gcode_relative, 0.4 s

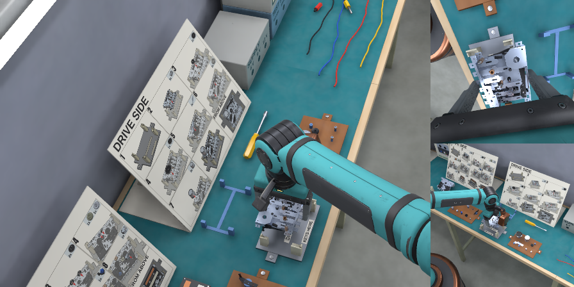R 605 -143 861, 1 0 -100, 95 31 1, 92. Camera 178 419 2014, 45 -42 -79, -77 -63 -10

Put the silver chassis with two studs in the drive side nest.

G91 G1 X-3.1 Y-1.3 Z-14.8 A0.0 B0.0 C0.0 S85.0
